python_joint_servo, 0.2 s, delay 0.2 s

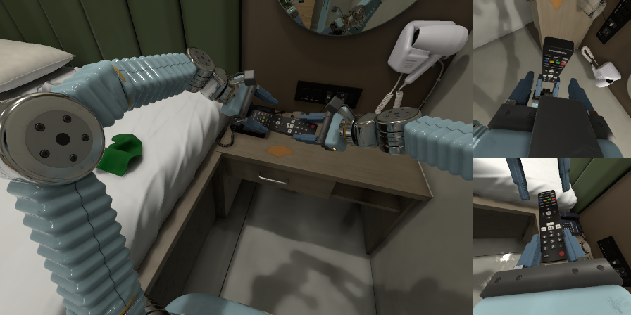R joints -4 18 13 103 48 28 51, 580 7 237, 46 76 -46, 78 -11 61, 46. L joints -13 13 -10 92 35 54 52, 573 107 265, 38 -70 -60, 78 -11 62, 71. Torso joints 183. Camera 52 26 592, 70 22 -68, 31 -95 0
right.servo_j([-0.072, 0.306, 0.235, 1.792, 0.832, 0.492, 0.889])
right.gripper.move(0.046)
left.servo_j([-0.231, 0.228, -0.170, 1.600, 0.609, 0.937, 0.906])
left.gripper.move(0.071)
torso.move(0.183)

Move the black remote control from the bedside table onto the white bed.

right.servo_j([-0.069, 0.306, 0.237, 1.793, 0.837, 0.492, 0.884])
right.gripper.move(0.038)
left.servo_j([-0.232, 0.263, -0.162, 1.601, 0.625, 0.902, 0.890])
